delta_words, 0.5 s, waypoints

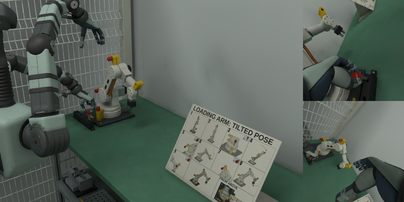R -258 294 1387, 0 100 0, 62 0 78, 81, tips 13 -10 103, 18 89 104, 3 90 105, -11 90 102. L -337 697 1601, 2 100 1, -100 2 -1, 15, tips 12 -24 105, 20 -49 105, 6 -54 105, -9 -34 51. Base. Camera 1657, 0 37 93, 100 1 0

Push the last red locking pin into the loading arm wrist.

R right 0 L right 39 up 42 near 30 tipaway 14 cw 4 tipright 12 close 15t501489497i499504499m500506498r500499497 B500500500
